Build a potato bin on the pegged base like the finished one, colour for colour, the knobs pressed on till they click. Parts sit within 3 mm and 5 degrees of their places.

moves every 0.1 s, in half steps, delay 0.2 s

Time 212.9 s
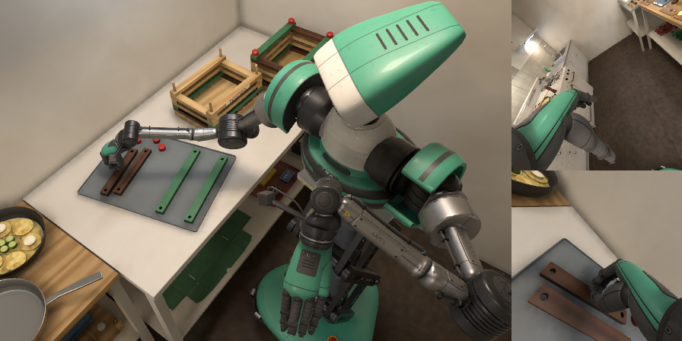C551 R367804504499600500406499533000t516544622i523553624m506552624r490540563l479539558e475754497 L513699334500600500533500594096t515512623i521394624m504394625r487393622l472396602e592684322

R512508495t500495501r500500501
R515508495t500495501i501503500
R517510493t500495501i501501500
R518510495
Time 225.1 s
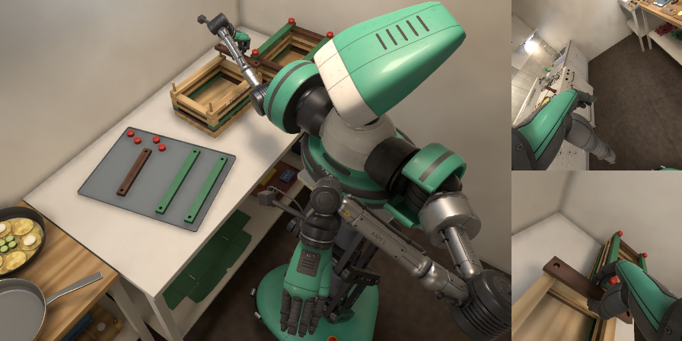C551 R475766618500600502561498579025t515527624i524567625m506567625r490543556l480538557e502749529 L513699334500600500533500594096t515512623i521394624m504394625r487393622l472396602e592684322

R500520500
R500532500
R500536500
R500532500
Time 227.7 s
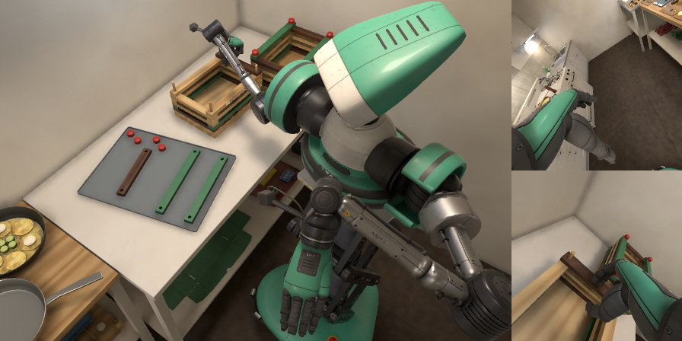C551 R464767604500600503544497590039t515520624i524574626m506574625r490541565l478539559e504756522 L514699334500600500533500594096t515512623i521394624m504394625r487393622l472396602e592684322

R426518406499458501500e511528461
R426518406499460501500e510524466
R427518405497460500500e507520468
R426516406497460500500e503516470
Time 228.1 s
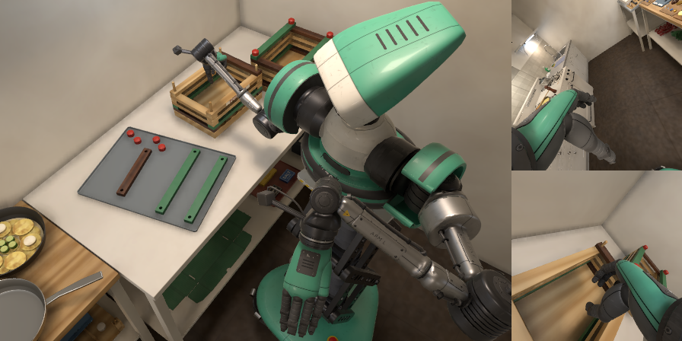C551 R450770586500600503519497598039t515520624i524574626m506574625r490540566l478539559e506761515 L513699334500600500533500594096t515512623i521394624m504394625r487393622l472396602e592684322

R426516406499458501500e500512473
R427518407499458501500e500512476
R427520407499460501500e495510479
R429522406499460501500e492506482
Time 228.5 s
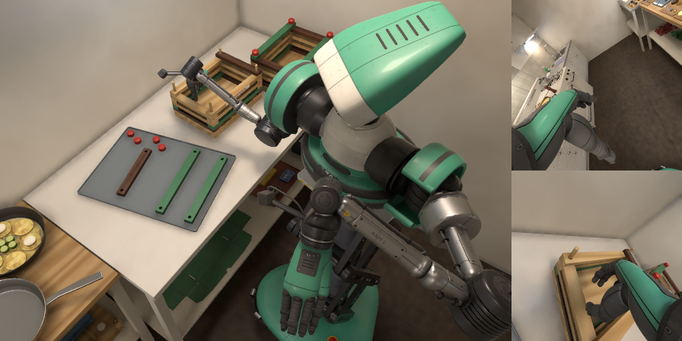C551 R432775563500600502485498599039t515520624i524574626m506574625r490540566l478539559e506765508 L513699334500600500533500594096t515512623i521394624m504394625r487393622l472396602e592684322

R429524406499460501500
R429528409499460499500
R429530409499460499500
R429530409499460501500
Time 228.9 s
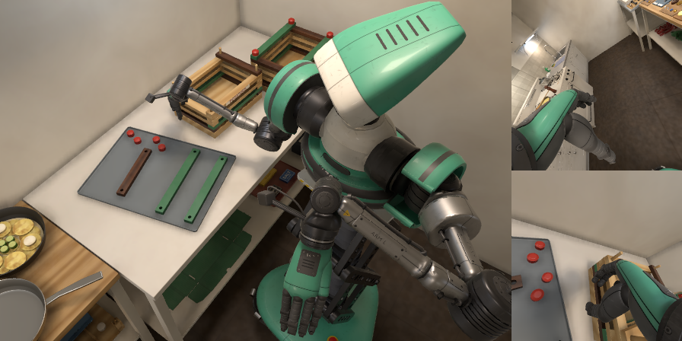C551 R419779545500600502460498592039t515520624i524574626m506574625r490540566l478539559e505766505 L513699334500600500533500594096t515512623i521394624m504394625r487393622l472396602e592684322

R429530409499460501500e480498490
R430530410499460501500e474496493
R429530412499462501500e470494489
R429530412499462501500e464492486
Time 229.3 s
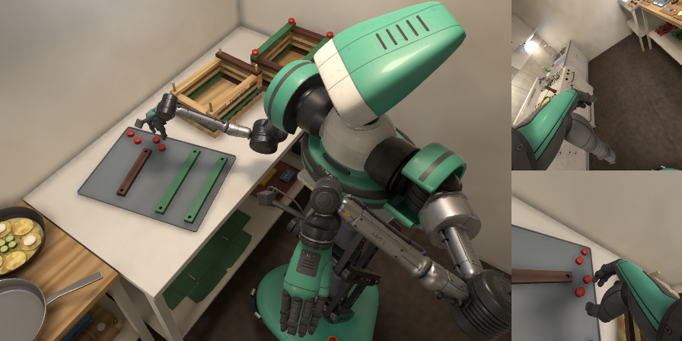C551 R402787523500600501432499573039t515520624i524574626m506574625r490540566l478539559e499766501 L513699334500600500533500594096t515512623i521394624m504394625r487393622l472396602e592684322

R429528409499460501500
R430528410499460501500
R435526417499464501500
R441524428499468501500
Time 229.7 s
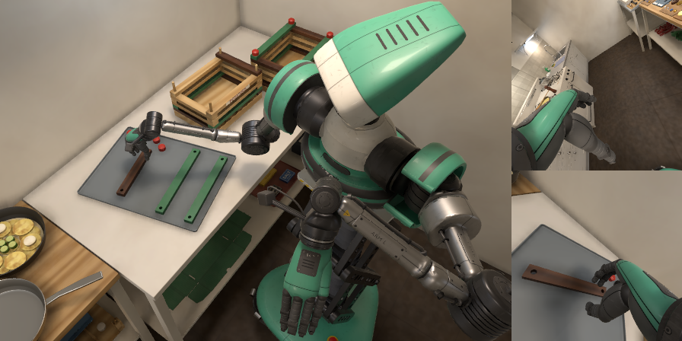C551 R387794503500600501413500550039t515520624i524574626m506574625r490540566l478539559e490764498 L513699334500600500533500594096t515512623i521394624m504394625r487393622l472396602e592684322

R455518446499476501500
R471512466499484501500
R486506485
R496500496
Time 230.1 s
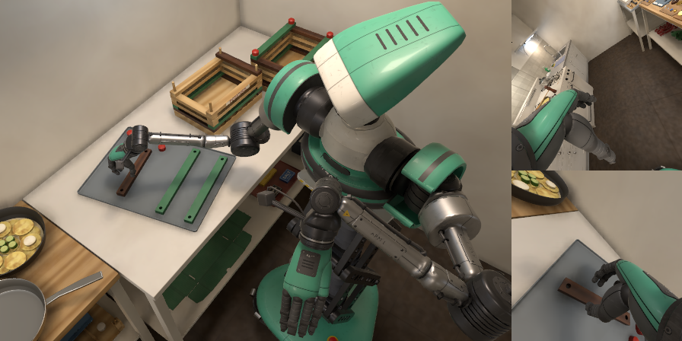C551 R377798490500600501406500533039t515520624i524574626m506574625r490540566l478539559e483761494 L513699333500600500533500594096t515512623i521394624m504394625r487393622l472396602e592684322

hold
hold
hold
R511506529500498500500
R521514557500496500500
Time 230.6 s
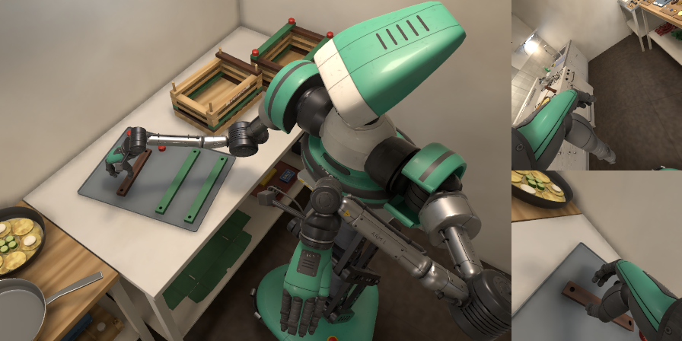C551 R376798490500600500405500533039t515520624i524574626m506574625r490540566l478539559e483761494 L513699334500600500533500594096t515512623i521394624m504394625r487393622l472396602e592684322

R525520565
R521528557500498500500
R513536533501498501500
R505538510
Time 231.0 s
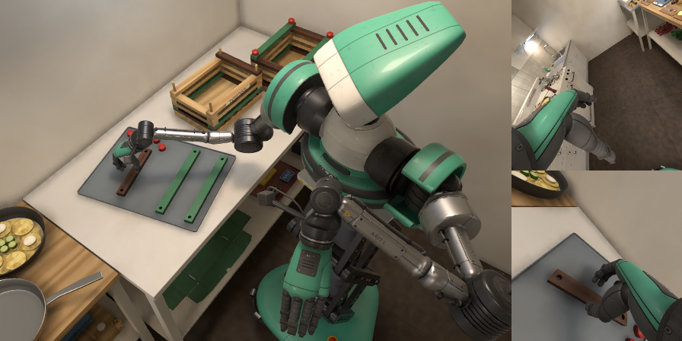C551 R380801501500600500405500531039t515520624i524574626m506574625r490540566l478539559e487762499 L514699334500600500533500594096t515512623i521394624m504394625r487393622l472396602e592684322

R500526500500500500500
hold
hold
R500498500
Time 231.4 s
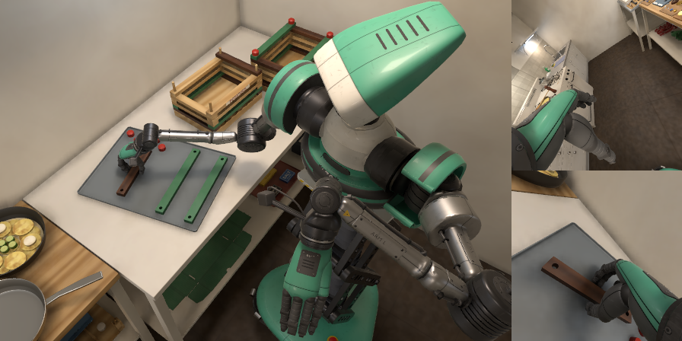C551 R381808504499600500405499530039t515520624i524574626m506574625r490540566l478539559e489762500 L513699333500600500533500594096t515512623i521394624m504394625r487393622l472396602e592684322

hold
hold
R500502500t500505500i500494500m500495500
R500506500
Ri500494500m500495500
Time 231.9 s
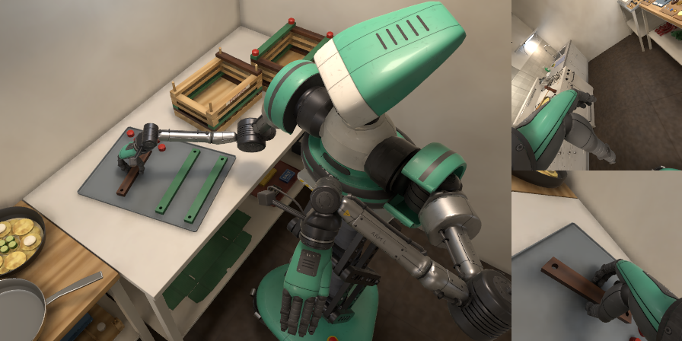C551 R381808504499600500405499530039t515520624i524574626m506574625r490540566l478539559e489762500 L513699334500600500533500594096t515512623i521394624m504394625r487393622l472396602e592684322

Rt500504500i500495500m500495500
hold
Rt500499500i500498500m500499500
Rt501512497i499493498m500495497r500500499l501500499
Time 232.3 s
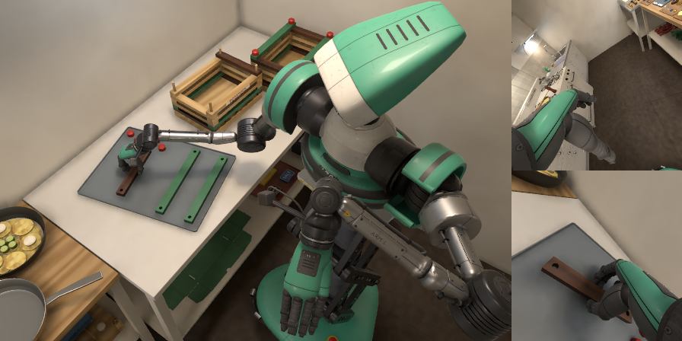C551 R381808504499600500405499530028t515525624i524568626m506568626r490540566l478539559e489762500 L514699334500600500533500594096t515512623i521394624m504394625r487393622l472396602e592684322

Rt502523493i499488496m500490495r500500497l501500497
Rt503527491i498487496m500488495
Ri498487496r500500497
Rm499488496r500500497l501500498
Rt502524492l501501498
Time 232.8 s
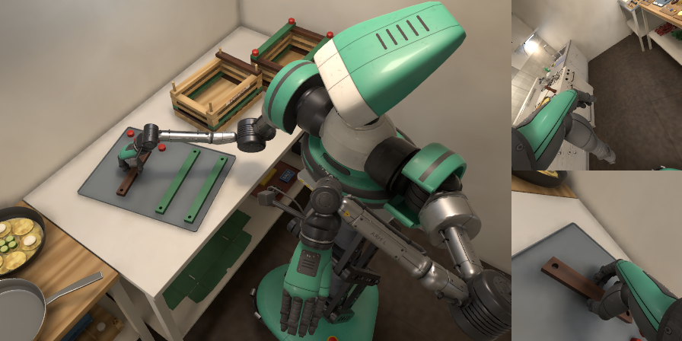C551 R381808503499600500405499530024t515527624i524566625m506566624r490540563l479539557e489762500 L514699334500600500533500594096t515512623i521394624m504394625r487393622l472396602e592684322

R500500500t502522493i499488496m499489496r500500497l500501498
R501484501t502520494i499489497m500491497r500500497l500500498
R506464505500496500500t502519495i499490497l500500498
R518440522500486500500t501517496i499491498m500492498r500501498l500501498
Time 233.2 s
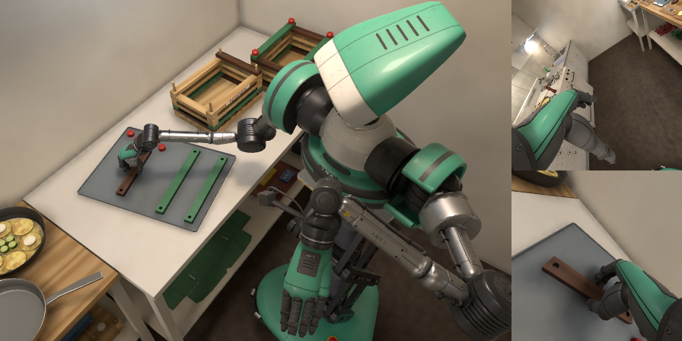C551 R381808503499600500405499530024t515527624i523566625m506566625r491540560l479540554e489762500 L514699334500600500533500594096t515512623i521394624m504394625r487393622l472396602e592684322

R536426541500474500500t501516496i499492498m500493498
R550418558500464500500t501515496r499501499l500501499
R559420569500458500500t501513497i499493499m500494498r499501499l500501499
R560422573499454499500t501511497i499494498m500495498
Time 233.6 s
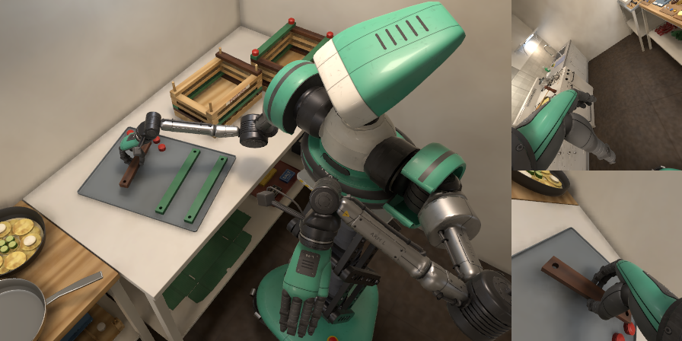C551 R387795509499600501402499517025t515526624i524566625m506566625r491541558l479541552e495761510 L513699333500600500533500594096t515512623i521394624m504394625r487393622l472396602e592684322

R562420575499454499500r500501499
R562420572500454500500t501509498i499495499r500501499
R563422573500454500500t501511497i499494499r500502499
R565424575499452499500t502516496i499492498m499493497
